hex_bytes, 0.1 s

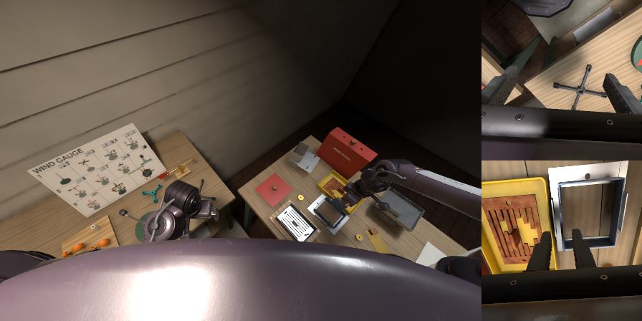R 470 741 254, 0 100 0, -78 0 -63, 26. L -147 608 149, 0 100 0, -100 0 1, 110. Base. Camera 842, 0 84 54, 100 0 0

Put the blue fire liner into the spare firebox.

7FF7FD869800800800C46800800800800800800000800800800
